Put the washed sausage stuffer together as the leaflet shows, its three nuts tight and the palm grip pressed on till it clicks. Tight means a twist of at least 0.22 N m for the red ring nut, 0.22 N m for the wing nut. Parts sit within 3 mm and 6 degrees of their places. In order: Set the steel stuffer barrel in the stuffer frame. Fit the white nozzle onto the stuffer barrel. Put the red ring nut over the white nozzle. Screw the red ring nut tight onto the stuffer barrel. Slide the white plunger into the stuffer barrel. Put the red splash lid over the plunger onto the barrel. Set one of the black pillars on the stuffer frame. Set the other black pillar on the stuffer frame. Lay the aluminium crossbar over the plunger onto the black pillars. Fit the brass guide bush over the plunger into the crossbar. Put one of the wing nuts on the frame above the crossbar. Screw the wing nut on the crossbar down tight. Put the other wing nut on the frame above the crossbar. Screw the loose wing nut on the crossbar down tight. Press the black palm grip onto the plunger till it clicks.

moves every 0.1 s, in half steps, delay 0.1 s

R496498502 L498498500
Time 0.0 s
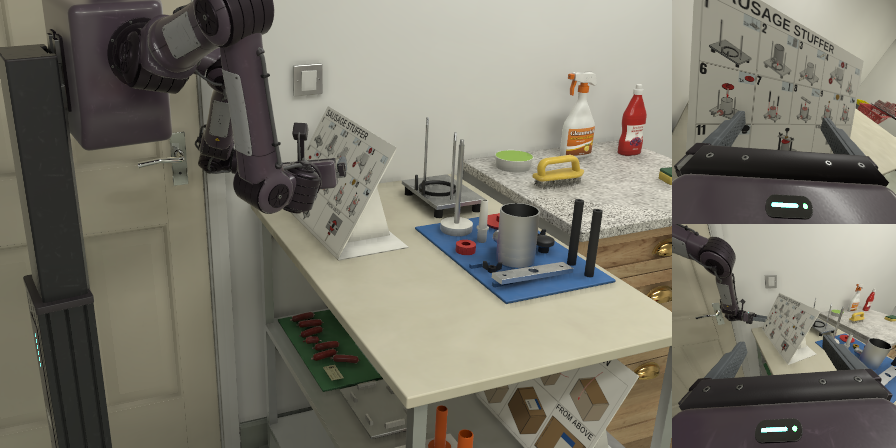C524 R490631607509514599599489492110e464547530 L476680744599514493497473404110e441603695

B497497495
B490491483
L496498498 B480483468
R493498487 B471475453
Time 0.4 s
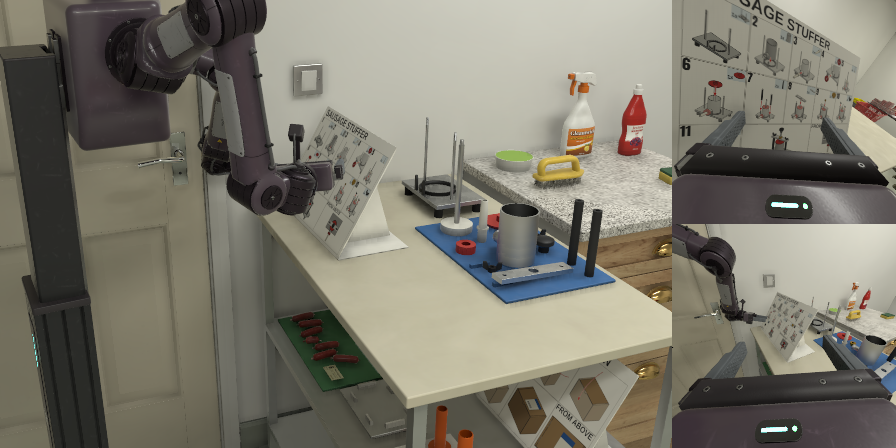C524 R488631599514515598599489487110e457547521 L480681736598514488492472404110e442603686

B464469442
B460466435
B458465433
B459467435
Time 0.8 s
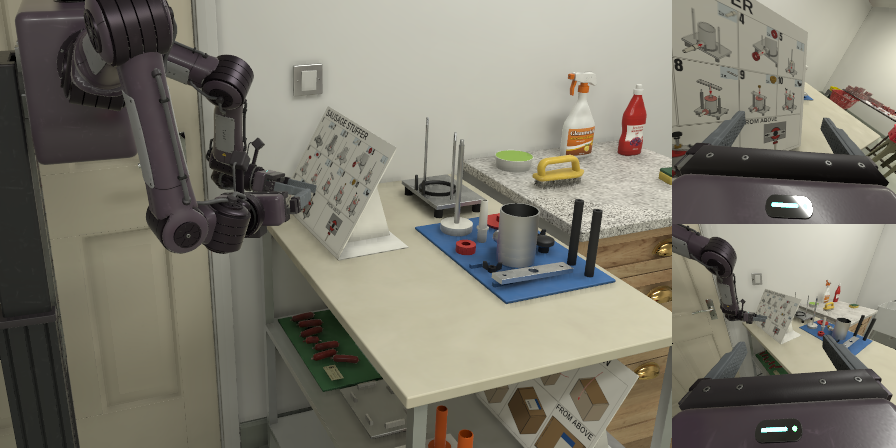C524 R472631560530514594595489471110e435546496 L488680697595514472476473407110e444603662

B463470441
B469475450
B477481463
B487489478
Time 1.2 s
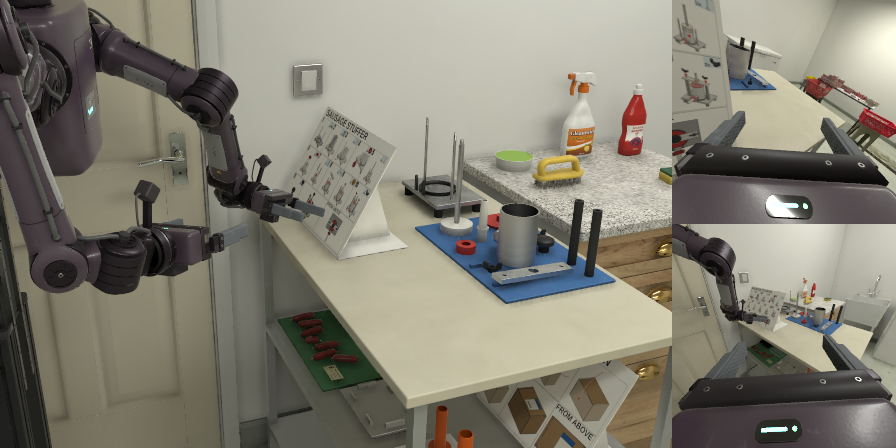C524 R451631528546514588589489455110e401546469 L490680660589514456461473412110e440603631

B498497491
B507504491
B515509481
B523514468
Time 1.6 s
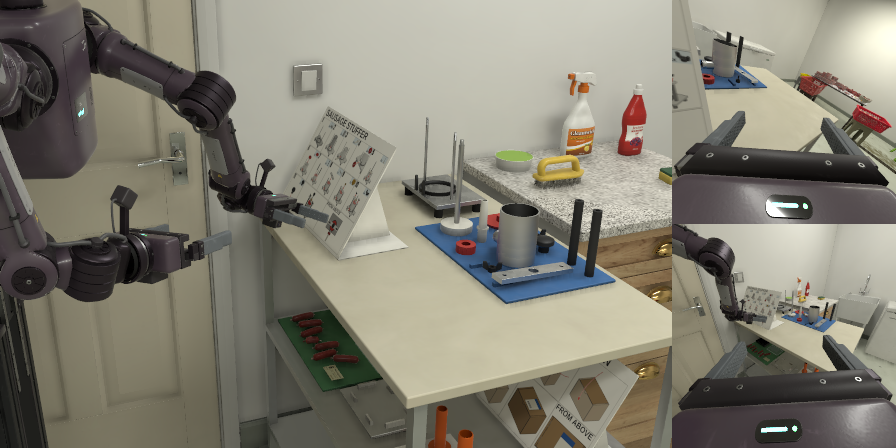C524 R449630524550514585587489451110e393547465 L493680655587514453457473414110e440603625

B530518458
B536521448
B542523441
B546525435
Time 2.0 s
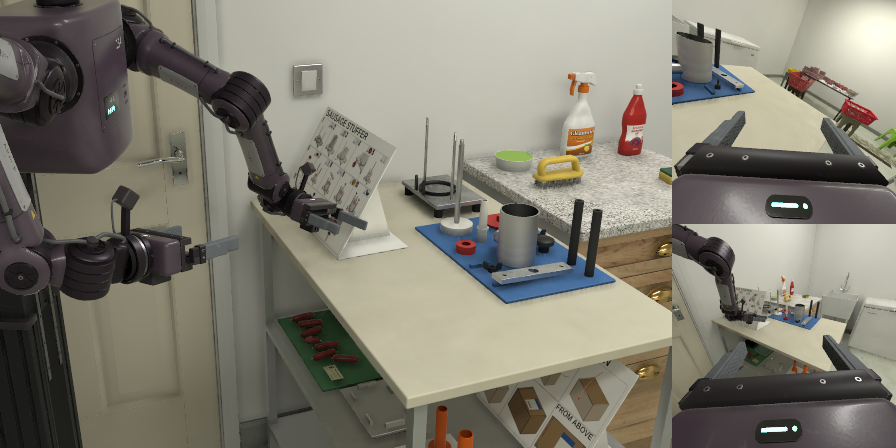C524 R453631520563514576577489438110e388547471 L519680641578514439444473422110e462603620

B549527431
B551528429
B551528429
B548527431
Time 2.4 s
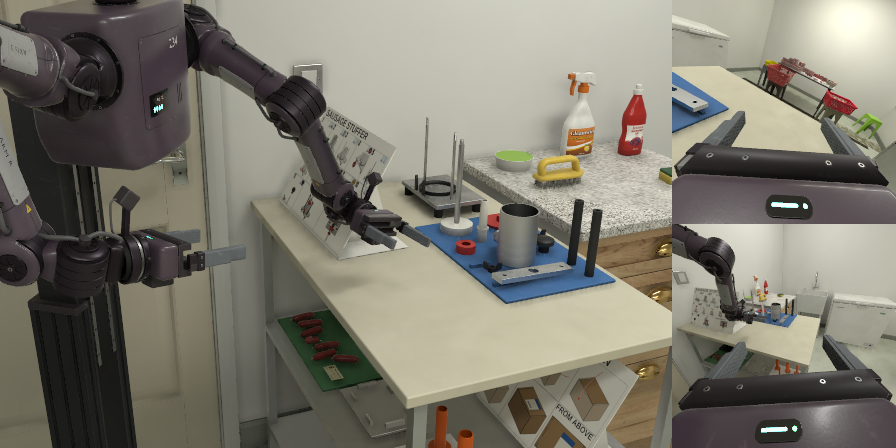C524 R459631514578514561562489422110e385547480 L549681618563514423428473436110e489603609

B545525436
B541523442
L496496502 B536520450
B529517459
